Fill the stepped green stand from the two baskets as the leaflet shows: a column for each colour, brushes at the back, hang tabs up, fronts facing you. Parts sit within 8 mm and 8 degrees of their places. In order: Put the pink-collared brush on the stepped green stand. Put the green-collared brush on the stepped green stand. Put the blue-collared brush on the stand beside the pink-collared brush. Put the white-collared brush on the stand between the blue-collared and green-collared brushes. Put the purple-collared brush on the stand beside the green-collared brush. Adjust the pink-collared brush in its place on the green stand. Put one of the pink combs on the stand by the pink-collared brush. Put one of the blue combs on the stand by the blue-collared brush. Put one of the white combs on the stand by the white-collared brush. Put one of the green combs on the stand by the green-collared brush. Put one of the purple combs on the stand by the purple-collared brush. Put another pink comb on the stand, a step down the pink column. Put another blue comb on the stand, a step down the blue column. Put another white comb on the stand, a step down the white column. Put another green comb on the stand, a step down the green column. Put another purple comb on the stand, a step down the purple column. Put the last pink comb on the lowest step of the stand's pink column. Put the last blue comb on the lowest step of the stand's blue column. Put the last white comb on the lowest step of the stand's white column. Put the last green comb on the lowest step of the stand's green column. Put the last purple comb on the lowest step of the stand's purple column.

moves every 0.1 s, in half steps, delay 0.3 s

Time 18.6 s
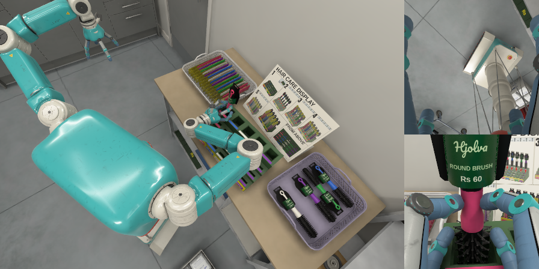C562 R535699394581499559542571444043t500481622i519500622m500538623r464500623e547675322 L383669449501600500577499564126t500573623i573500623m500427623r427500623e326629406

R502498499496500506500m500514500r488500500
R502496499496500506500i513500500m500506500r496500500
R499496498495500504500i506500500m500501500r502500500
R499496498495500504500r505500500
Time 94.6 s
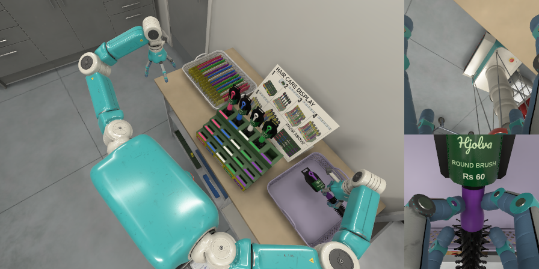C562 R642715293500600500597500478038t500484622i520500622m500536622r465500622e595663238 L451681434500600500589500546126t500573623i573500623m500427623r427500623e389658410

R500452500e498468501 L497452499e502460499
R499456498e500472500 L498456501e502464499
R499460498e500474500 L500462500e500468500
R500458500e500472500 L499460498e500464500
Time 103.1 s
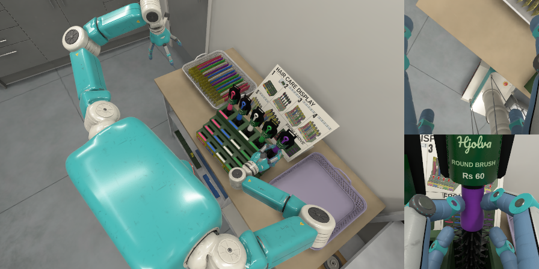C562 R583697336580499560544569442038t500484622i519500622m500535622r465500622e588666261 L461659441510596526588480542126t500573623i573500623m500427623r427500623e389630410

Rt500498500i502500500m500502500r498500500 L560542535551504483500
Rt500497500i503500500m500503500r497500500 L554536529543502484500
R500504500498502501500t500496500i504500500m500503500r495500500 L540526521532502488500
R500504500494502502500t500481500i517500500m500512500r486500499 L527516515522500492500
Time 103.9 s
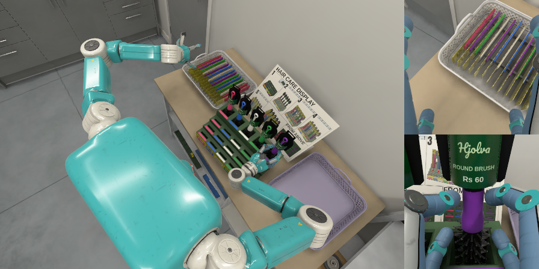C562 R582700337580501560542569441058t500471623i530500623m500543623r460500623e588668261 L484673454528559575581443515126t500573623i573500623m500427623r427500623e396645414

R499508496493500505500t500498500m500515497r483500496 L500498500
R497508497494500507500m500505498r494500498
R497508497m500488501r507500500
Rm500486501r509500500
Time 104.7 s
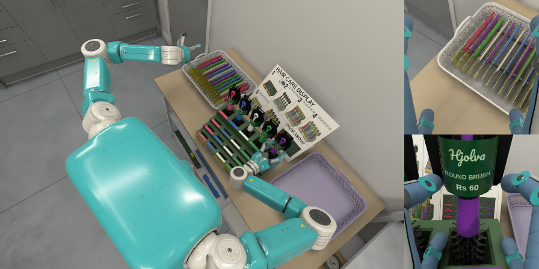C562 R583700336580508559538569438087t500455623i544500623m500556623r454500624e589666260 L484673455529559576581442514126t500573623i573500623m500427623r427500623e396645414

Rt500514497i480500496m500483498r520500496
R499500498500500500500t500495501i507500501m500499500r495500501
Ri513500502
Rm500507500r486500501
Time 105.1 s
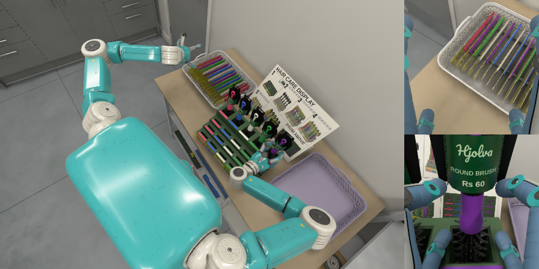C562 R583700337580509559538568438066t500463622i535500622m500543623r463500622e589666260 L484673455529559576581442514126t500573623i573500623m500427623r427500623e396645414

Rm500504500r489500500
R497498499r491500499
hold
R495500498r493500499
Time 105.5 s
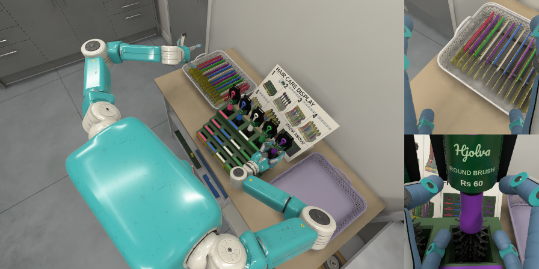C562 R583700337580509559538569438074t500456624i543500623m500544623r458500624e589666260 L484673455529559576581442514126t500573623i573500623m500427623r427500623e396645414

R482500487498498501500
R466500477498496501500
R446494469497490499500r494500500
R432486468497484499500
R427478472500482500500r499500500e495518498
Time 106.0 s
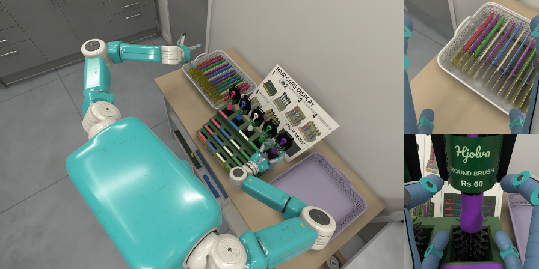C562 R582700336580509559538569438076t500456624i544500623m500545623r455500623e589666260 L484673455528559576581442514126t500573623i573500623m500427623r427500623e396645414

R431478477502484499500r504500500e491536488
R448482481502488499500r505500500e489540483
R465488487500490500500e491532482
R481492494e494520489
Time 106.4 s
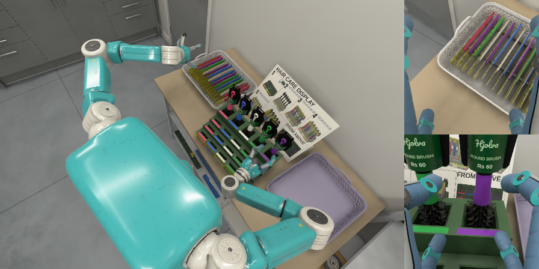C562 R568698330573510567544568442076t500456624i544500623m500545623r450500623e588669259 L484673455528559576581442514126t500573623i573500623m500427623r427500623e396646414

hold
Rr501500500
R499498498
hold
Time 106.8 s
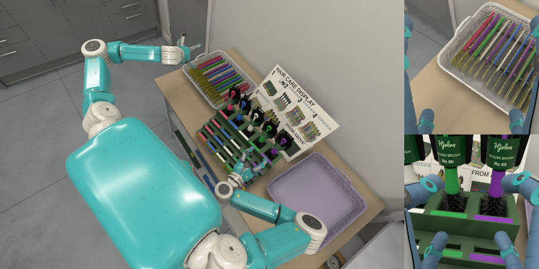C562 R560696328569510572548568445076t500456624i544500623m500545623r454500623e586675256 L484673455528559576581442514126t500573623i573500623m500427623r427500623e396645414

B495500498
B487500494
B479500488
B470500483
B461500478
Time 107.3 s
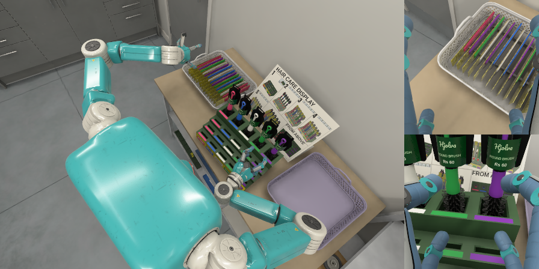C562 R560696327569510572548568445076t500456624i544500623m500545623r455500623e585676255 L484674455528559576581443514126t500573623i573500623m500427623r427500623e396645413

L499496496 B454500473
B448500470
R499498496 B441499465
B436499461
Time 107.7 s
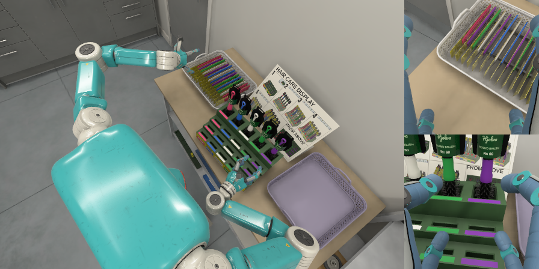C562 R552696315571510570546568443076t500456624i544500623m500545623r455500623e575676242 L480674445531559575581443511126t500573623i573500623m500427623r427500623e391645408

B433500455
L499496498 B431500450
B430500449
B430500446
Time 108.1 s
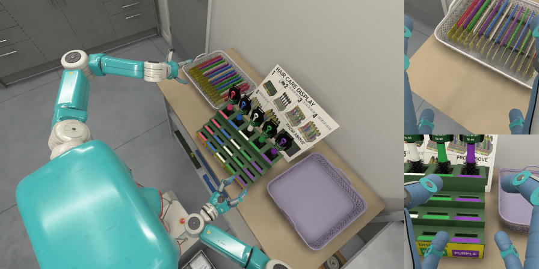C562 R535696293576510565542568440076t500456624i544500623m500545623r455500623e553676219 L472673427536559573582443506126t500573623i573500623m500427623r427500623e381645396

B432500447
B434500447
B438500449
L500498500 B444500451
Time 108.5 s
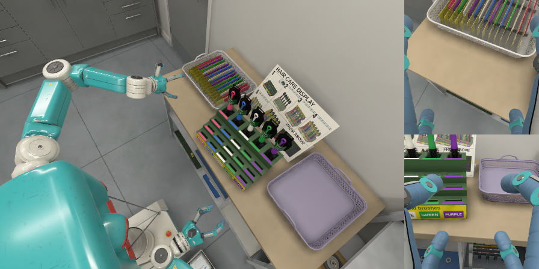C562 R513696266581510557537568437076t500456624i544500623m500545623r455500623e524675191 L463673406543559569582442498126t500573623i573500623m500427623r427500623e370646383

B450499454
B457499458
B464499461
B473499466
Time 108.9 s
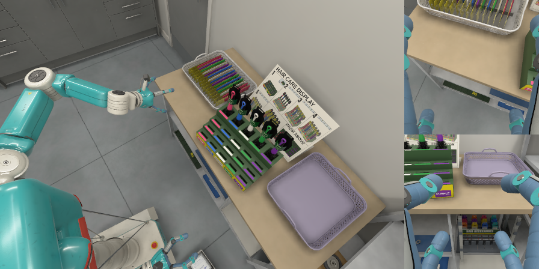C562 R491695243586509550531568434076t500456624i544500623m500545623r455500623e496675167 L454673387549558565581442491126t500573623i573500623m500427623r427500623e360646373

B483498471
L503500501 B491498479
B492498494
R499496503 L496498501 B484497512
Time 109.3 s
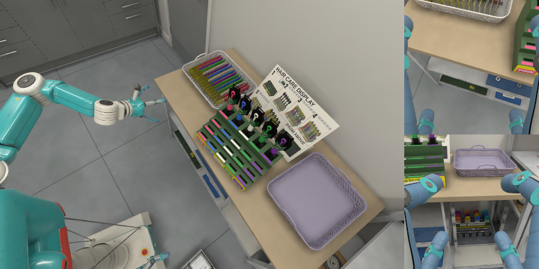C562 R477695230589509545527568432076t500456624i544500623m500545623r455500623e478675154 L449673376553558562580442486126t500573623i573500623m500427623r427500623e354646368

R491494499501500497500 L489494500 B473497531
R489492498 B462498539
L492494496 B453500550
B448500561
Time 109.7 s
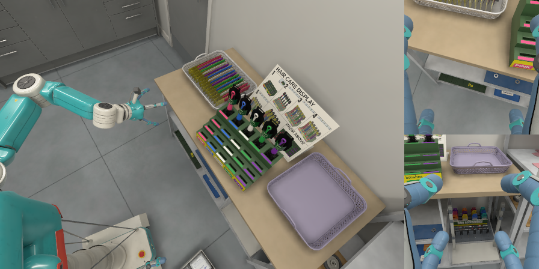C562 R474696229589510545527568432076t500456624i544500623m500545623r455500623e474675153 L445674375552559562581443487126t500573623i573500623m500427623r427500623e348645365

R498498501 L497498499 B447501571
L496498501 B449503572
B455504569
B464505565
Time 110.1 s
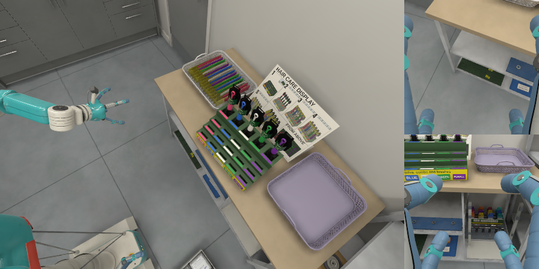C562 R454695233582509557536568437076t500456624i544500623m500545623r455500623e465676158 L405673373543559568582443498126t500573623i573500623m500427623r427500623e311645351

B474505555
L505500502 B487506542
L504498500
R503500503
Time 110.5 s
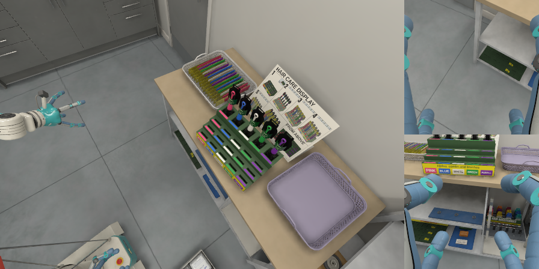C562 R434695235573509567545568443076t500456624i544500623m500545623r455500623e456676163 L366673367534558574581442509126t500573623i573500623m500427623r427500623e277645332

R503500497 L506500500
L500494494
hold
hold
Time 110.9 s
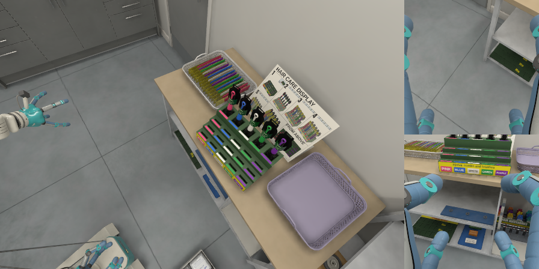C562 R430696241568509572549568446076t500456624i544500623m500545623r455500623e456676169 L353674368528559576581443515126t500573623i573500623m500427623r427500623e265645326

R503498501
hold
hold
B500500500
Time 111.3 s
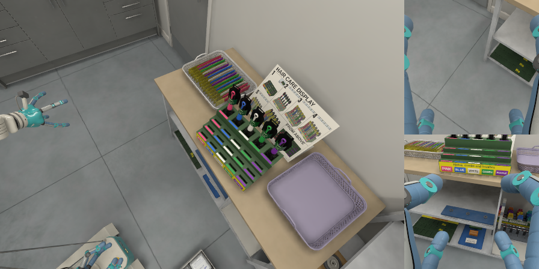C562 R429696240568509573549568446076t500456624i544500623m500545623r455500623e456676169 L353673367528559576580442515126t500573623i573500623m500427623r427500623e266645326

B504500504
B514500513
B524501522
B534501528
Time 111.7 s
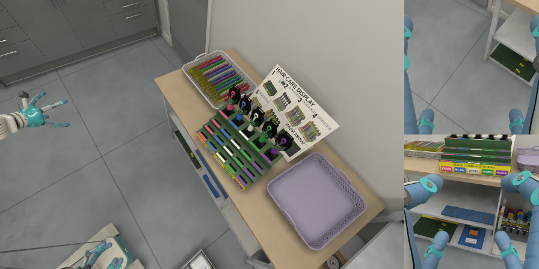C562 R429696240568509573549568446076t500456624i544500623m500545623r455500623e456676169 L352673367528559576580442515126t500573623i573500623m500427623r427500623e265645326

L501500502 B543501537
B551502546
R499498503 B557504554
L497502503 B562505561
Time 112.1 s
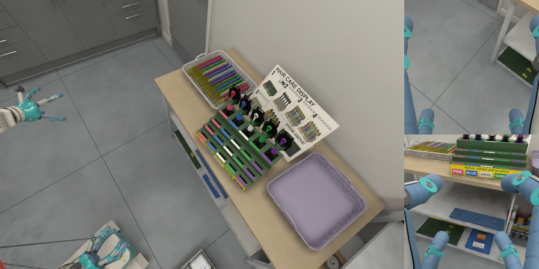C562 R432695255562509578553568450076t500456624i544500623m500545623r455500623e464676186 L345673375522559578579442521126t500573623i573500623m500427623r427500623e262645327

R499498503 B566506563
B568508559
B568509555
B567511552
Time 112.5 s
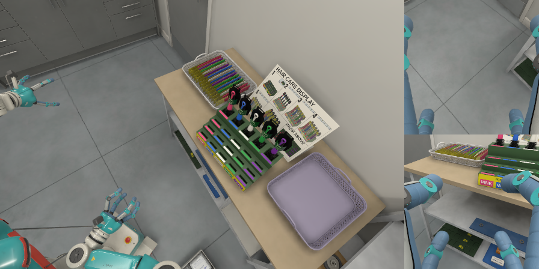C562 R435695290547509588561568461076t500456624i544500623m500545623r455500623e480676228 L328673392507559581574443535126t500573623i573500623m500427623r427500623e255645330

B563512546
L500496500 B558513538
B552514529
B545515522
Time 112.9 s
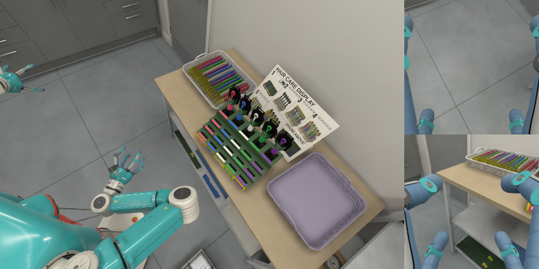C562 R431695333526509596569568475076t500456624i544500623m500545623r455500623e488676283 L303673408489559580564442551126t500573623i573500623m500427623r427500623e246645330

B535515513
R502496493 L502496495 B524516501
B513517489
B506518479
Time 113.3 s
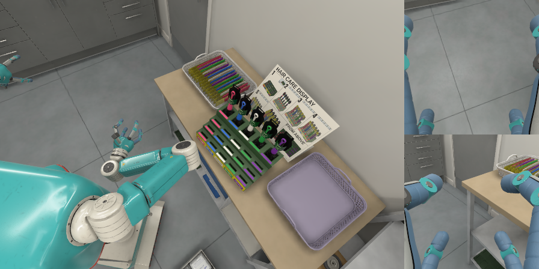C562 R423696364510509599572568487076t500456624i544500623m500545623r455500623e488676323 L285674418476559577555443561126t500573623i573500623m500427623r427500623e241645331

L501494497 B504518476
B505517474
B507516465
B509516455
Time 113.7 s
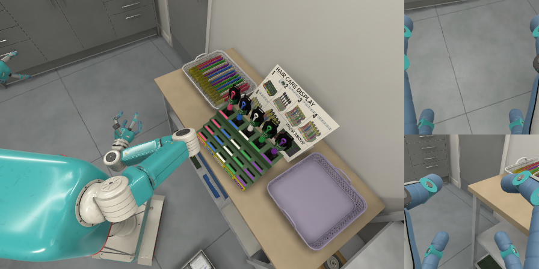C562 R422695371508509599572568488076t500456624i544500623m500545623r455500623e488676332 L283673422474559577554442562126t500573623i573500623m500427623r427500623e241645336

B511514445
R502498499 L502498499 B513513435
B516512426
L503498501 B518510418
